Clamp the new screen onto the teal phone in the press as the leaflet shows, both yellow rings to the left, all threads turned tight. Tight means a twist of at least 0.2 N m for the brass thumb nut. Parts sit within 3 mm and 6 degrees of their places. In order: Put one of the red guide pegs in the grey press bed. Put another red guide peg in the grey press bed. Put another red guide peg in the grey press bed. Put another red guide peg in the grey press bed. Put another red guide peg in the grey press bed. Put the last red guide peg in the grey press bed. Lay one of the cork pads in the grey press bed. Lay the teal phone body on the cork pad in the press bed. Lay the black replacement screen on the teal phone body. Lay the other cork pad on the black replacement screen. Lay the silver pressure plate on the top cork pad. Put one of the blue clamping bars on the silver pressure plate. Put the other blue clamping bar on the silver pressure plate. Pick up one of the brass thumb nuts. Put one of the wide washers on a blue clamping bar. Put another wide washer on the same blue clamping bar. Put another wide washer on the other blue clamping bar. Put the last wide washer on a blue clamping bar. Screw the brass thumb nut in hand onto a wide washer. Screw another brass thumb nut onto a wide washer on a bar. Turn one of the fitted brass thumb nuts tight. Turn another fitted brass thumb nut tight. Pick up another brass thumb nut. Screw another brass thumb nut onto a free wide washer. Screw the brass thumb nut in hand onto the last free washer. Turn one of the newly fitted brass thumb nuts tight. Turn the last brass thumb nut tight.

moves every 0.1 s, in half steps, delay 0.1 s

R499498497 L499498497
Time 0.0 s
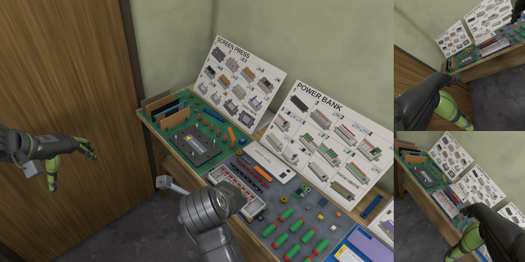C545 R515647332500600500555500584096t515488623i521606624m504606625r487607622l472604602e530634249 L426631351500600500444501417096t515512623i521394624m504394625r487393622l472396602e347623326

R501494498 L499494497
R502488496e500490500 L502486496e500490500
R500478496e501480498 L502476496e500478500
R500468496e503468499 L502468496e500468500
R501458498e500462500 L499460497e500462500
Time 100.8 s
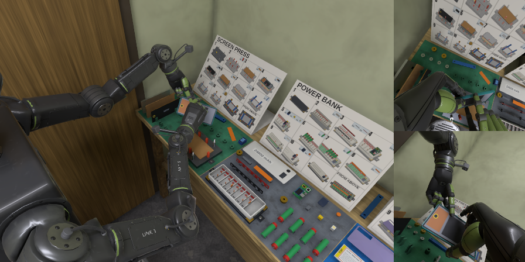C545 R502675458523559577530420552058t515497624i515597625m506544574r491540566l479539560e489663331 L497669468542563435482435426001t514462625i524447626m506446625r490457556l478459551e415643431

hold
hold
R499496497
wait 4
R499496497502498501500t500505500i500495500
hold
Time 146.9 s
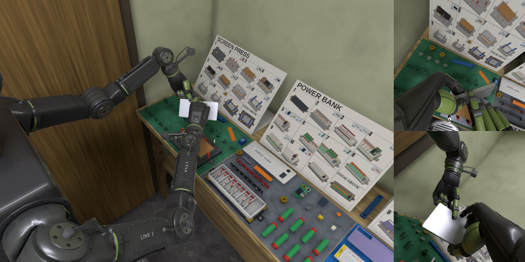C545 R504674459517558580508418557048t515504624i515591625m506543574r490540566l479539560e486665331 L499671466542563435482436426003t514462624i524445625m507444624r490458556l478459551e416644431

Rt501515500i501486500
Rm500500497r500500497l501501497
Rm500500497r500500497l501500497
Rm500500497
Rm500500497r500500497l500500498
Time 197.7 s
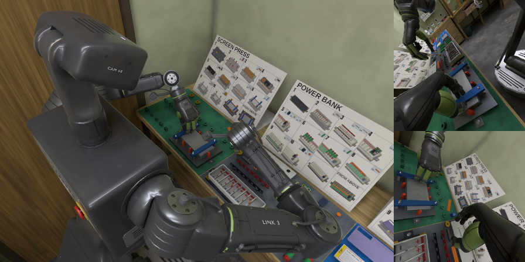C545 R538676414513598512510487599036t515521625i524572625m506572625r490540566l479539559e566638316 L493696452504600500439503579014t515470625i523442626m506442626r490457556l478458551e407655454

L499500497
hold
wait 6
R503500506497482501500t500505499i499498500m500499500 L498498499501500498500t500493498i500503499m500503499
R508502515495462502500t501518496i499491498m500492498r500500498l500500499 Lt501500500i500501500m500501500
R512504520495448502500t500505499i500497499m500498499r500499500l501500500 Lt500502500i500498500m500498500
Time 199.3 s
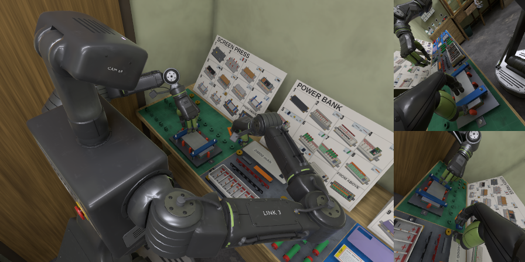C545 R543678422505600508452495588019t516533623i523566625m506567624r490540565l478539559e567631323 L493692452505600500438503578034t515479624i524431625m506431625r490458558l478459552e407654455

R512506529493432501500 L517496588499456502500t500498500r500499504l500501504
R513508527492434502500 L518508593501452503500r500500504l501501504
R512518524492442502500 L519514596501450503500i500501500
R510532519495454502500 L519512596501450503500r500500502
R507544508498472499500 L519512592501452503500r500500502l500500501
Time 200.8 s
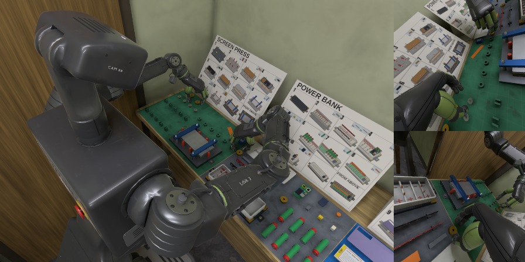C545 R547701432499600501406499533027t515526624i524568626m506568625r490540566l478539560e548639357 L502694498501600500401500512036t515479624i524428625m506428625r490460566l479461560e418650458

hold
hold
hold
R497496496 L502496496
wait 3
Li500498501
Lt500507501i499490502m499508496
Lt500519502i496478502m499525477
Lt500528500i495472499m500526462
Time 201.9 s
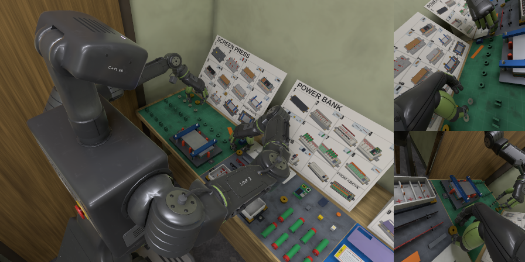C545 R547701432499600501406499533027t515526624i524568626m506568625r490540566l478539560e548639357 L502694498500600500401500512038t515480625i523425626m506430624r490460566l479461560e419650458

Lt500525497i494478496m502516461
Lt500515497i495488497m501505476
Lm500502490
Lm500501494
Lm500500495
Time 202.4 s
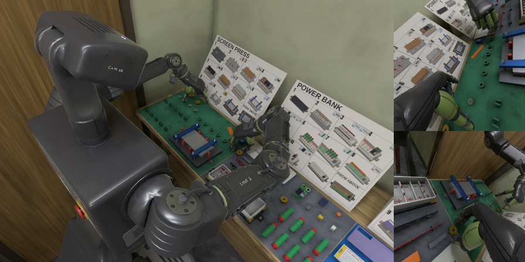C545 R547701432499600501406499533027t515526624i524568626m506568625r490540566l478539560e548639357 L502694498500600500401500512070t515511623i516395624m506456579r490460566l479461560e419650458

hold
Lm500500499
hold
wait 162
R498512495
R499526493
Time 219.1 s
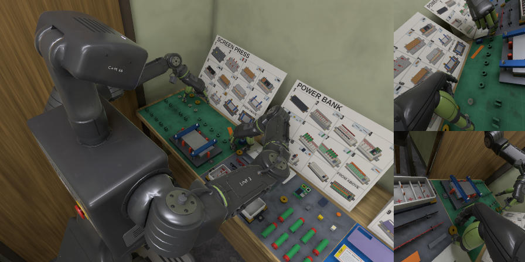C545 R547701432499600501406499533027t515526624i524568626m506568625r490540566l478539560e548639357 L502694498500600500401500512072t515512623i516394623m506456574r490460566l479461560e419650458

R500526496
R500516496
hold
hold
hold
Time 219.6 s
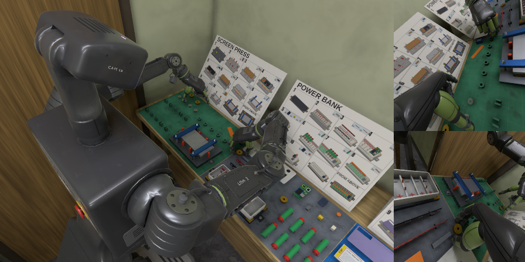C545 R547707431499600501406499533027t515526624i524568626m506568625r490540566l478539560e546641358 L502694498500600500401500512072t515512623i516394623m506456574r490460566l479461560e419650458

R499498497
hold
hold
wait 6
Rt500504501i500494500m500495500 L500496496503500499500t500485501i499517500
Lt500484501i499519498
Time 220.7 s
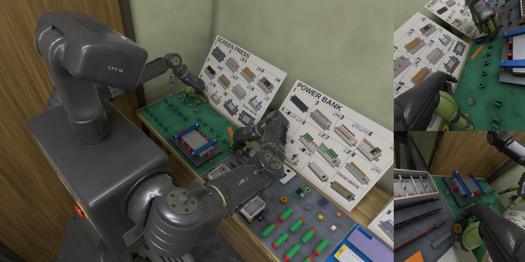C545 R547707432499600501406499533027t515526624i524568626m506568625r490540566l478539560e546641359 L502694498500600500401500512072t515512623i516394623m506456574r490460566l479461560e419650458

Rt500505500m500495500 Lt500487498i500516493
Ri499498499m500498499 L499498497t500491493i501513484
Rt501508497i499497498m500497498r500500498l501500498 L499498497499500502500t501489485i502511486
Rt501511496i499495498m500496497r500500497 Lt501490485i502510491
Rt501511497l501500497 Lt501489489i501509498
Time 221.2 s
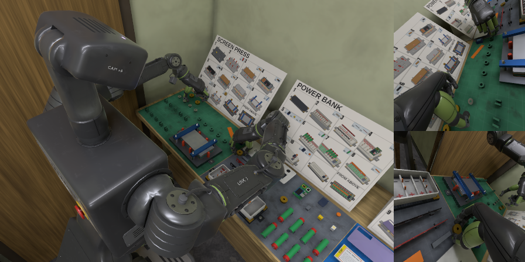C545 R547707431500600501406499534020t515529625i524563625m506564625r490540566l479539559e546641358 L502694498500600501401500512036t516490617i516422610m506456574r490460566l479461560e418650458

Rm500495498r500500497 Lt501489495i500505500
Rr500500497l501500498 Lt500494499i499500500
R498492495r500500497l500500498 Lt500500499i501503499m500500499r500500499l500500499
R498474495r500500497l500500498e512484495 Lt500501500i500502500m500500499r500500501l501500500
R500452496 Lt500499500m501500500r500500501
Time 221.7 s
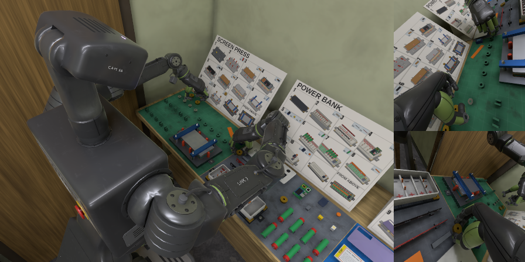C545 R547706431499600501406499533018t515530624i524563625m506564625r490540561l479539555e546641358 L502694498500600501401500512020t517478607i517429607m506456574r490460566l479461559e418650458

R499440497r500501497l500501498 Lt501496500m500500501
R497438496500502500500 Lt500498499i500502499m500500501r500500499
R497436494500506500500 Lt500498500i500501500r499500500
R497436489502514501500r499501499l500501498 L499500497t500499499i500502499m500500499r500500499
R494448481504532500500 L499514497t500499500i500499500m499500500r500500501
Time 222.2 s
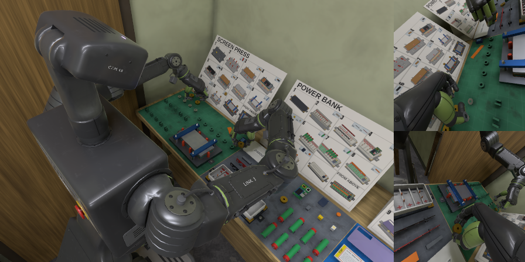C545 R547692431500600501406500535018t515530624i524563625m506564625r491541558l479540553e553635353 L502694498500600501401500512016t517476606i517432607m506456574r490460566l479461560e418650458

R490458472508550498500e551494412 L500530496m499500500
R486466467508560498500r500501499l500501499e547490403 L500542496m500500501
R482468466510566498500e538486407 L500550496501500498500m501500500
R479468466509568500500e530480418 L499546497
R479468466509566500500 L499534497r500500499
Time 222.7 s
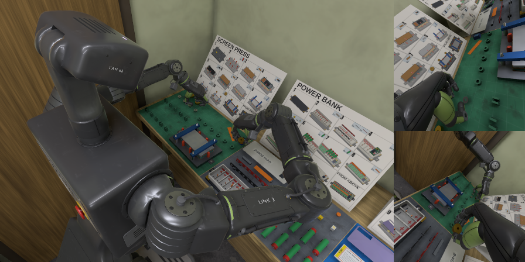C545 R544681425504600507432498573018t515530624i524563625m506564625r490542556l478542551e565632330 L503704498500600501401500512016t517475606i517431607m506457574r490460567l479461560e420653456

R481468467509566500500 L498518499
R480470469509566500500
R482474470509564500500
R484478471510562498500
R489496478507548499500
